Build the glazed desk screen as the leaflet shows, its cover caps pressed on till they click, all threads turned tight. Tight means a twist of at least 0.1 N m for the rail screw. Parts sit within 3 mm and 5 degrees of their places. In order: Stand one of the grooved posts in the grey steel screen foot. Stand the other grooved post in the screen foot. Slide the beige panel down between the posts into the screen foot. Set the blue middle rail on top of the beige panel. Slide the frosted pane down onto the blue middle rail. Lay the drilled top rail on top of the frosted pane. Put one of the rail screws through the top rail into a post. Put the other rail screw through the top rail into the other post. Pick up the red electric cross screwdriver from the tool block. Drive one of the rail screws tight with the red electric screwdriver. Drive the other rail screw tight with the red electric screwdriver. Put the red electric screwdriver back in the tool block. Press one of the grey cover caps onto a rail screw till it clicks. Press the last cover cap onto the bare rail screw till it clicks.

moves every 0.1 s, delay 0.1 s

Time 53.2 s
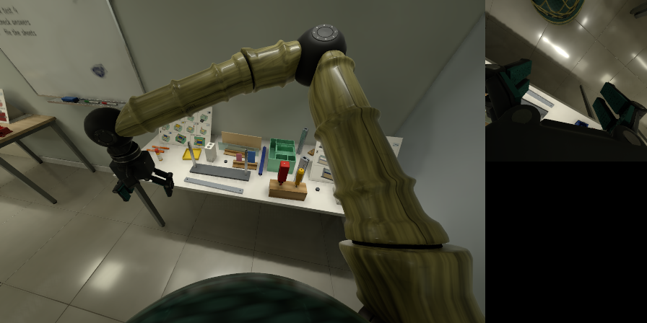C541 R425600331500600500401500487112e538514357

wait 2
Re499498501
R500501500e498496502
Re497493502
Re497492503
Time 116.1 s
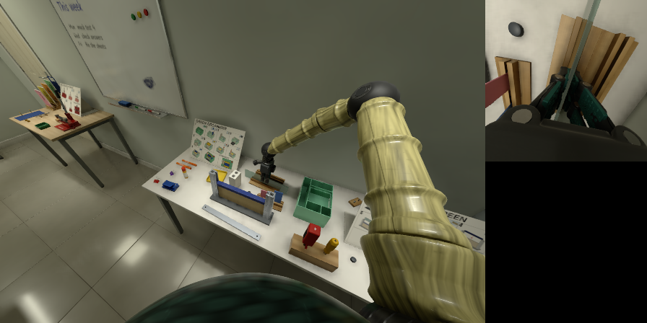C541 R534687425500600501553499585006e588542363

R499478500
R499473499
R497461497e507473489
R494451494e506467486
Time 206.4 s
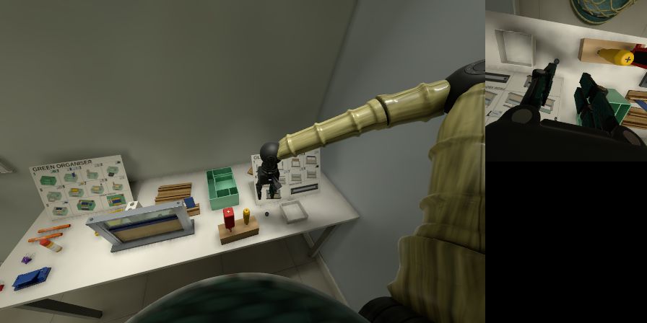C541 R525649368499600499400499493045e622525341

R515551510501502500500e500529512
R510553506e497530514
R505550502e491528516
R501543501e489524515
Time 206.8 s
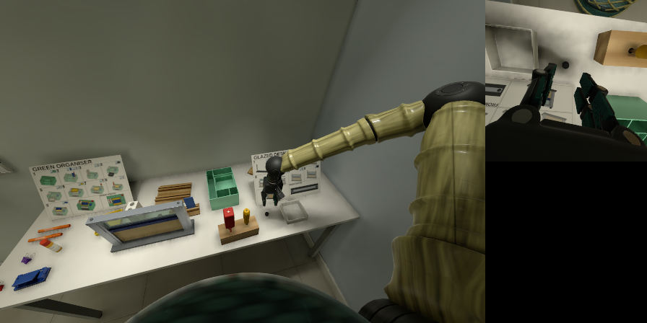C541 R532670372499600499400499496045e623537345

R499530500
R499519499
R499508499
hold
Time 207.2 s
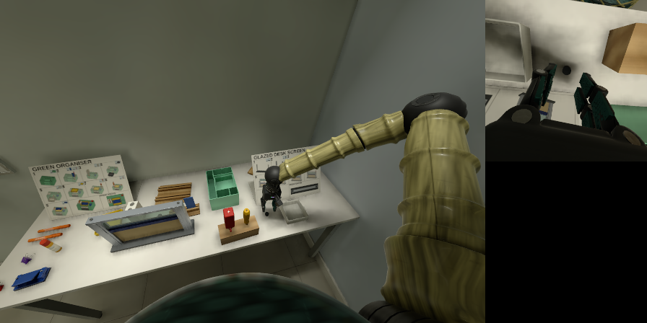C541 R532682372500600500400500495045e619545350

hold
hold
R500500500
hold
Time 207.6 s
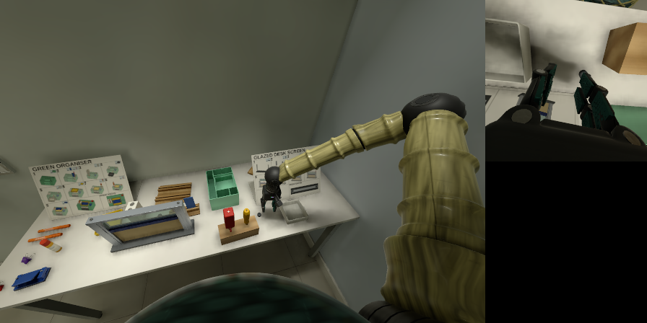C541 R532682372500600500400500495045e619545350

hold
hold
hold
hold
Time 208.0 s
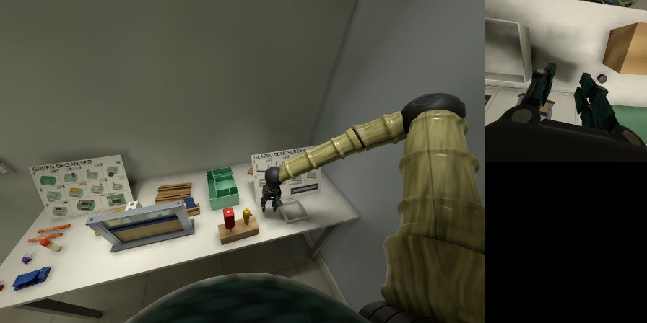C541 R532682372500600500400500495045e619545350

R489496498500497500500
R477492497500494500500
R466488496500491499500
R459487496500489499500
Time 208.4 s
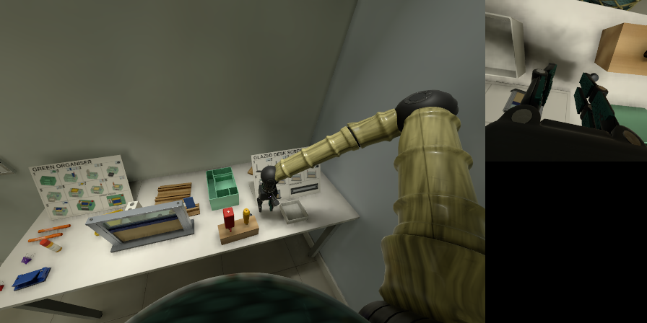C541 R525680371500600500401500490045e615544352

R458494495500489500500e466499517
R464503496500490500500e470506516
R477511497500494500500e479510512
R490514499500497501500e488510507
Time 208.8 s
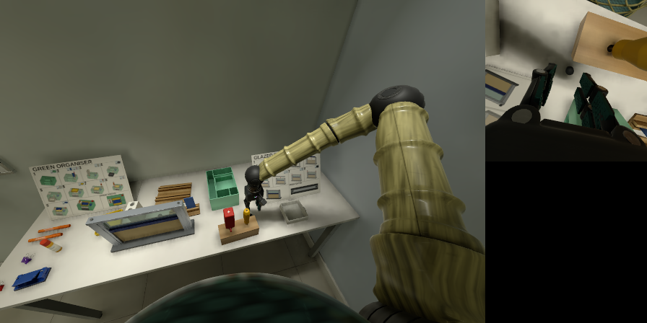C541 R509679370501600500403501474045e601543359

R497510500500499501500
hold
hold
hold
hold
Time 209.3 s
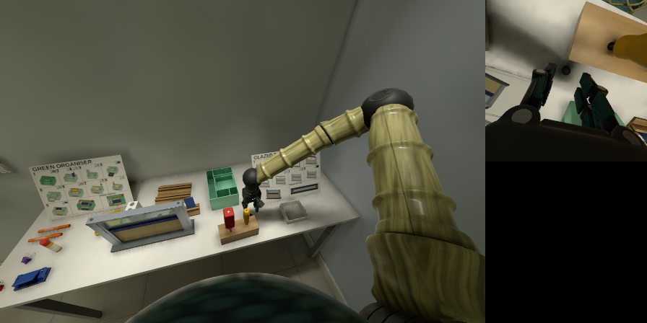C541 R508683370500600500404500473045e597546361

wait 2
R500511499500500500490
R500522499
R500528499
R500528500
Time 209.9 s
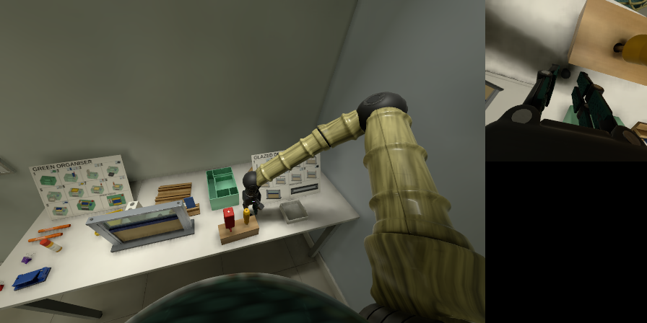C541 R508689370500600500404500473035e596549362

R500522499
R500515499
R500507500
hold
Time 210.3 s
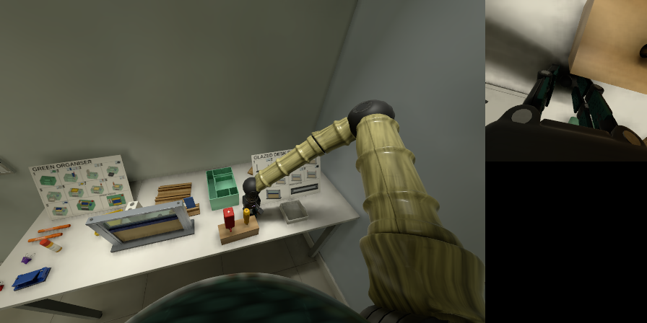C541 R508697369500600500404500473035e593555364

R500500500
hold
hold
R500500499500500500465
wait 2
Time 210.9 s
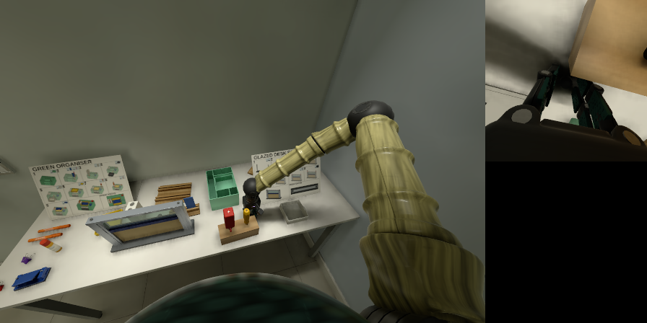C541 R508698369500600500404500473032e593556364

hold
hold
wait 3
R499487500
R499473500e509484494
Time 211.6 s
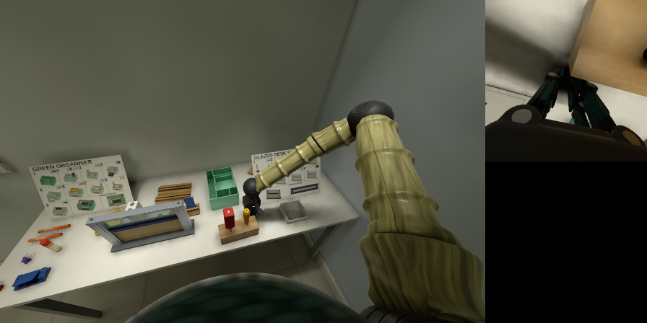C541 R508697369500600500404500473020e593556364

R499460501
R499453500
R498448500
R498446500499501499500
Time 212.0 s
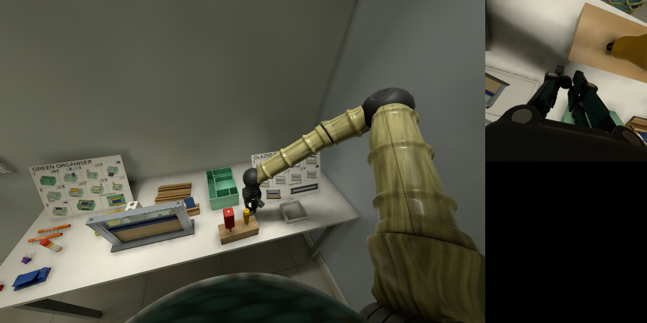C541 R508679369500600500404500473020e598545361

R498445500e514469484
R498446500500501500500
R498446501500501500500
R498446500
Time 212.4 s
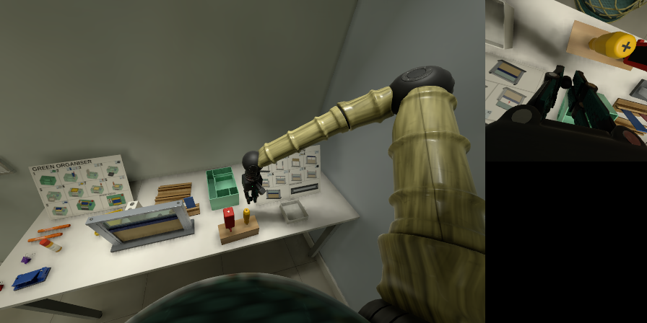C541 R507656369499600501403500475020e604531354

R497449500
R498455500
R499465500
R499477500
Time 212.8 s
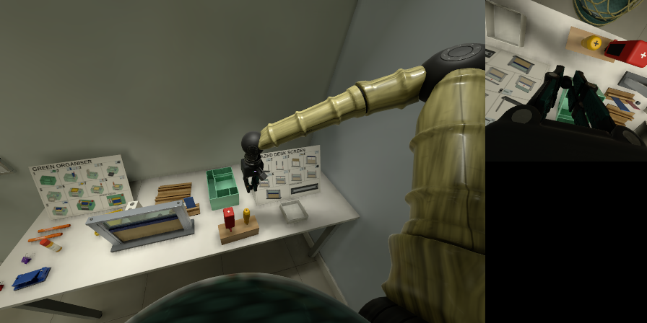C541 R506635369500600500403500475020e608520346

R499489501
hold
R500500500500501500500
hold
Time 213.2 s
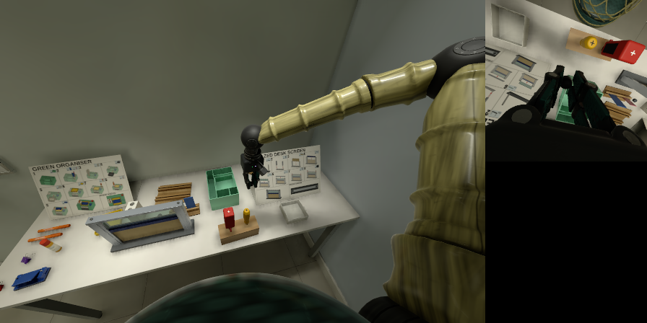C541 R506631369500600500403500475020e610517344

hold
hold
R499500500 B500500507
B500500521
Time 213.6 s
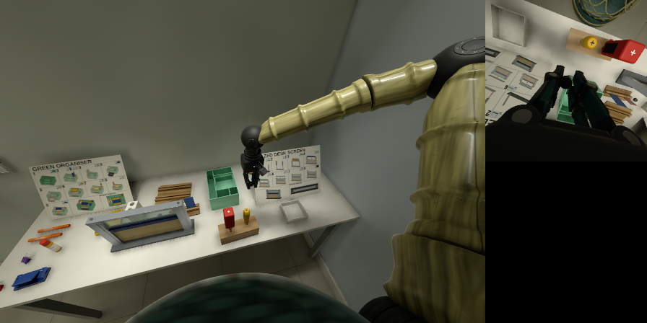C541 R506631369500600500403500476020e610517344

R498500500 B500500536
B500500548
R497500500 B500500559
B500500568
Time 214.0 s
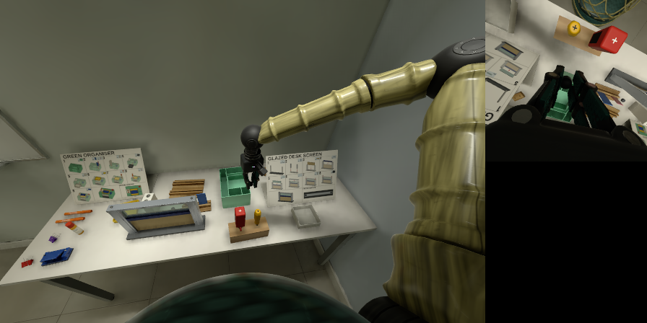C541 R506631369500600500403500476020e612517342

B500500572
B500500574
B500500573
B500500568
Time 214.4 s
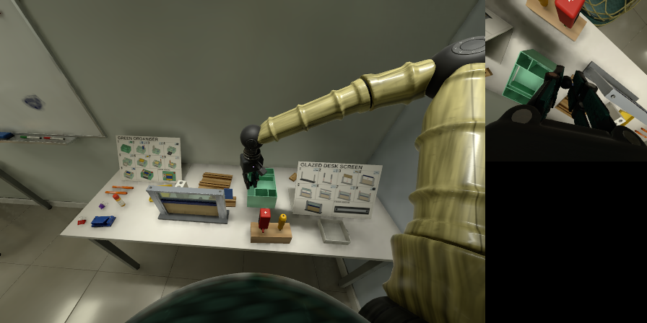C541 R506631369500600500403500476020e613517341

B500500559
B500500548
B500500535
B500500521
